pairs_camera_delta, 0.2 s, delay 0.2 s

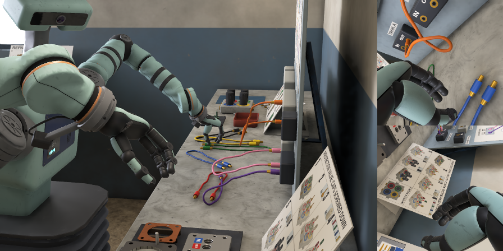R -45 70 740, 54 84 -8, 51 -24 83, 27, tips 13 20 105, 18 59 106, 4 59 106. L 87 56 1819, 0 87 49, -91 20 -36, 21, tips 13 -23 104, 17 -56 105, 3 -56 105. Base. Camera 659, -2 -96 -28

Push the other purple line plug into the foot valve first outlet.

R: position x=+0 y=+0 z=+0 grip=+1 thumb thumb_x=+0 thumb_y=+0 thumb_z=+0 index index_x=+0 index_y=+1 index_z=+0 | L: position x=+19 y=+45 z=-70 rotation rx=+16.1 ry=+13.3 rz=+6.9 grip=+1 thumb thumb_x=+0 thumb_y=+0 thumb_z=+0 index index_x=+0 index_y=+0 index_z=+0 middle middle_x=+0 middle_y=+1 middle_z=+0 | base forward=+0 left=+0 turn_left=+0.0
